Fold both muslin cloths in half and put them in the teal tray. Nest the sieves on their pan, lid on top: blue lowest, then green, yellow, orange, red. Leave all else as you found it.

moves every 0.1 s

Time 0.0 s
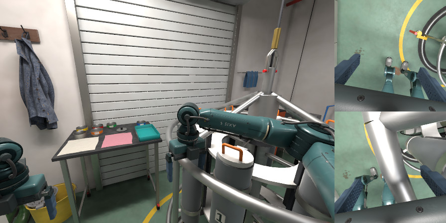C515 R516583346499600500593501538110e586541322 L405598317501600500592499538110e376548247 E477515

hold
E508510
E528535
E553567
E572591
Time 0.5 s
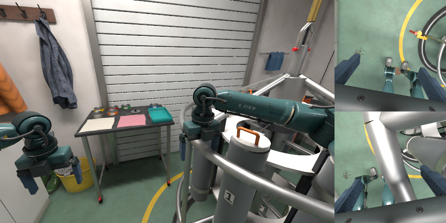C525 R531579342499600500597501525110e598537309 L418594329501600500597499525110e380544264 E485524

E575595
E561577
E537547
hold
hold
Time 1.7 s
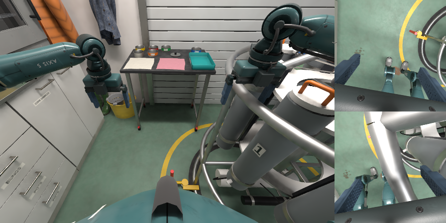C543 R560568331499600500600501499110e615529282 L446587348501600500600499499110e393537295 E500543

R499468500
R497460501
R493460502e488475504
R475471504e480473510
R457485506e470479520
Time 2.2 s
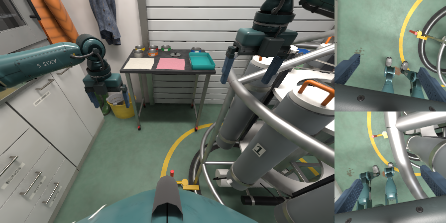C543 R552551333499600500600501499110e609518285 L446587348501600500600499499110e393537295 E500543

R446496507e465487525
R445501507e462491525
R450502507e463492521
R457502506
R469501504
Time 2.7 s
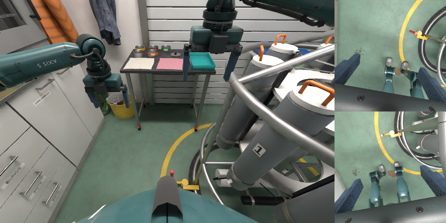C543 R526551336500600499600500499110e590513297 L446587348501600500600499499110e393537295 E500543

R480501503
R491500502
R497500500
hold
hold
hold
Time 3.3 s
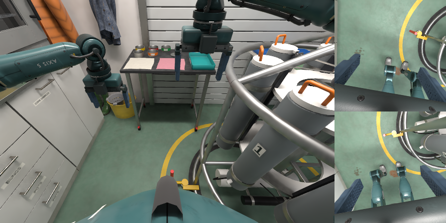C543 R522551337499600500600501499110e585513299 L446587348501600500600499499110e393537295 E500543

B502502500
B507505500
B512509501
B517514501
B521518501
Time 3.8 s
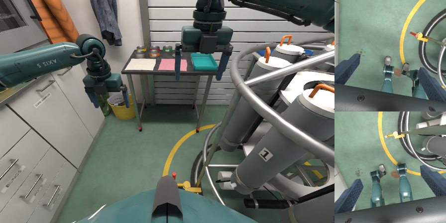C543 R522551337499600500600501499110e586513298 L446587348501600500600499499110e394537294 E500543

B525521501
B529523502
B533526502
B537529502
B539532502
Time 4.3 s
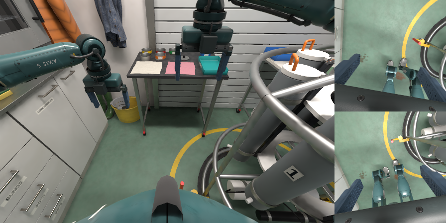C543 R522551337499600500600501499110e587513297 L446587348501600500600499499110e395537293 E500543

B542534502
B544536502
B546537502
B547538503
B547538503
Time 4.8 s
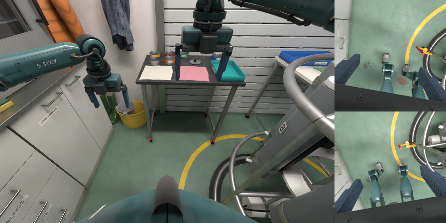C543 R522551337499600500600501499110e588513297 L446587348501600500600499499110e395537293 E500543

B548539503
B548538502
B547538502
B545537502
B544535503
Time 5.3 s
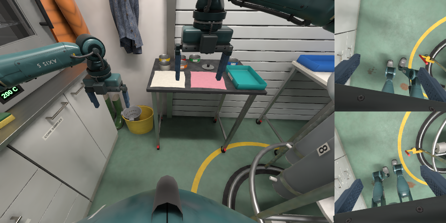C543 R522551337499600500600501499110e587513297 L446587348501600500600499499110e395537293 E500543

B542533503
B539532502
B535529501
B532526501
B529523502
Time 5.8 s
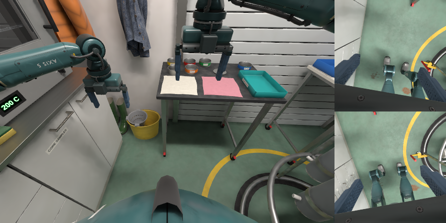C543 R522551337499600500600501499110e587513298 L446587348501600500600499499110e394537293 E500543

B525520502
B521517501
B516513501
B511509501
B506505500
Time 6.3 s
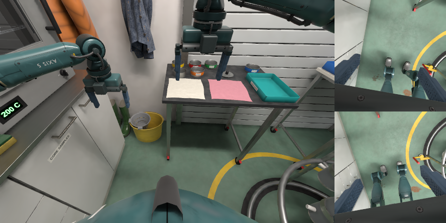C543 R522551337499600500600501499110e586513299 L447587348501600500600499499110e393537294 E500543

B504501500
B509499500
B519497501
B532496501
B543495502
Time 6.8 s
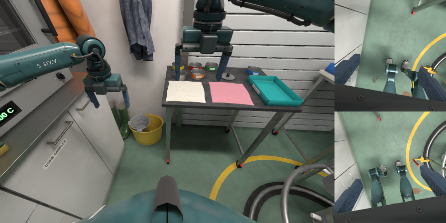C543 R522551337499600500600501499110e585513297 L446587348501600500600499499110e393537293 E500543

B551494502
B557493503
B562492503
B564491503
B564491503
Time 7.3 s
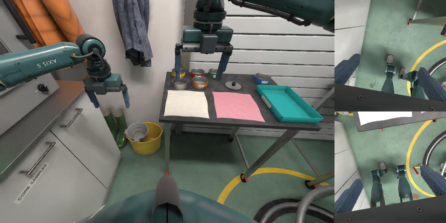C543 R522551337499600500600501499110e585513295 L446587348501600500600499499110e393537291 E500543

B563492503
B558493502
B551494502
B543494502
B534495502
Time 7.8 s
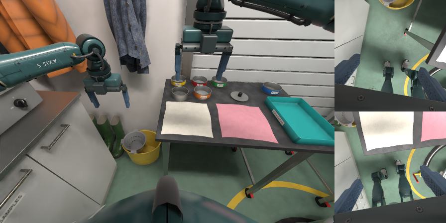C543 R522551337499600500600501499110e585513297 L446587348501600500600499499110e393537293 E500543

B523497501
B511499500
B503498500
B503494500
B508488501
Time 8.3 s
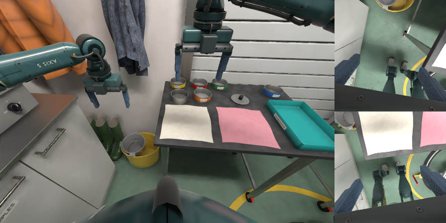C543 R522550337499600500600501499110e585513299 L447587348501600500600499499110e393537295 E500543

B514483501
B518478501
B520474501
B523470502
B525467502
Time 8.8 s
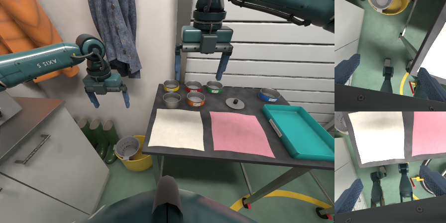C543 R522551337499600500600501499110e584513298 L446587348501600500600499499110e391537294 E500543

B527465502
B528464502
B528464502
B526465501
B525466501
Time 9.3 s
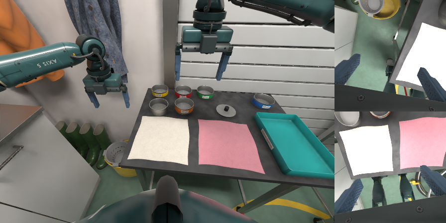C543 R522551337499600500600501499110e584513298 L446587348501600500600499499110e391537294 E500543

B524468502
B522471502
B519475501
B515480501
B512485501
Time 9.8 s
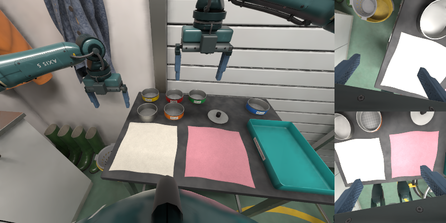C543 R522551337499600500600501499110e584513298 L446587348501600500600499499110e392537294 E500543

B508490501
hold
hold
hold
hold
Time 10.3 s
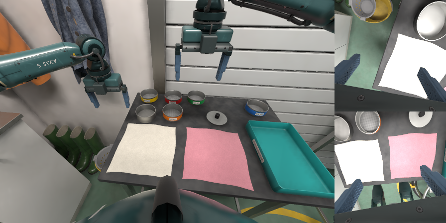C543 R522551337499600500600501499110e586513299 L446587348501600500600499499110e393537295 E500543

hold
hold
hold
R495504502500500500460 L505502491500501500460
R488509506500501500460 L511505480500501500460
R478517510500502500460 L517508467500502500460
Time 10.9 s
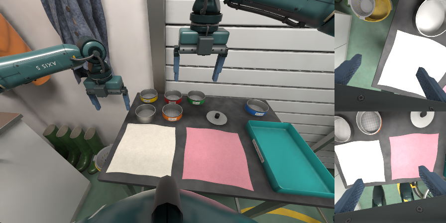C543 R520553338499600500600501499100e583513300 L449588344501600500600499499101e392538294 E500543

R470525513500502500460 L522511457500503500460
R465532515500502500460 L526514453500504500460
R464536517501502500500 L528516453499504500468
R464539516501502500500 L528518455499503500500
R465542514501503500500 L529522457499503500500e509507509
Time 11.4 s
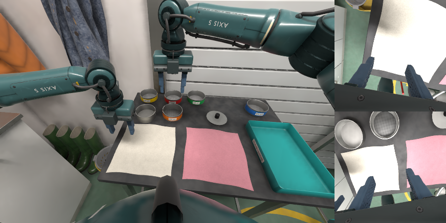C543 R502570346500600499600500495055e566521308 L462596320500600500600500493056e391541294 E500543

R468545512501503500500 L530526460499504500500
R471546511501503500500 L529529467500504500500
R474549510 L523527478500503499500
R476550508501502500500 L516522489500502499500
R481548505501503500500 L508512497
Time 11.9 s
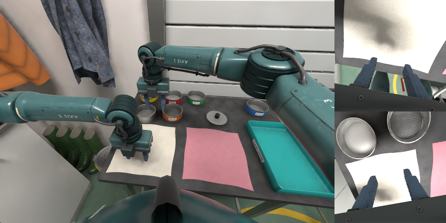C543 R487595352500600500599500490051e549535311 L475609305500600500599500487051e400548300 E500543

R486543503
R491532501500501501500 L500500500
R495520500500501501500
R498509501
hold
